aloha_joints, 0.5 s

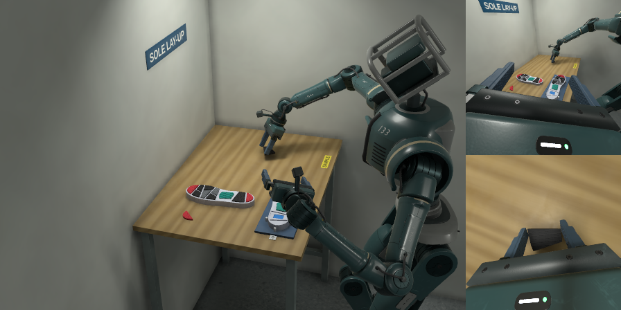R joints 87 80 -113 79 -74 40 -24, 481 -530 42, 42 12 -90, 27 -96 0, 65. L joints 23 45 5 109 -55 75 -66, 427 207 341, 18 -98 -7, -94 -15 -31, 110. Torso joints 413. Base. Camera 484 1578 1179, 6 -87 -49, -100 -5 -4
[0.397, 0.792, 0.083, 1.906, -0.965, 1.302, -1.148, 1.00, 1.524, 1.390, -1.977, 1.387, -1.288, 0.702, -0.422, 0.59, 0.413, 0.000, 0.000, 0.000]

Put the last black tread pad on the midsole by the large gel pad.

[0.397, 0.792, 0.083, 1.906, -0.965, 1.302, -1.148, 1.00, 1.566, 1.418, -1.950, 1.418, -1.324, 0.767, -0.392, 0.56, 0.413, 0.000, 0.000, 0.000]
